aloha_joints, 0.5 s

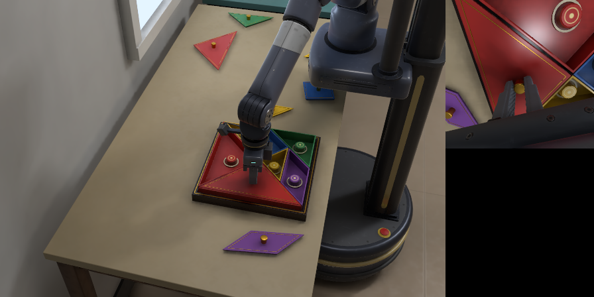R joints -72 69 55 0 57 64, 247 563 63, 0 0 -100, 14 -99 0, 17. Torso joints 582. Base. Camera 55 1515 1075, 20 -70 -68, -97 -26 -2
[-1.251, 1.199, 0.956, -0.001, 0.987, 1.111, 0.15, 0.582, 0.000, 0.000, 0.000]

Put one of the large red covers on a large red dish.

[-1.252, 1.204, 0.948, -0.006, 0.994, 1.115, 0.29, 0.582, 0.000, 0.000, 0.000]
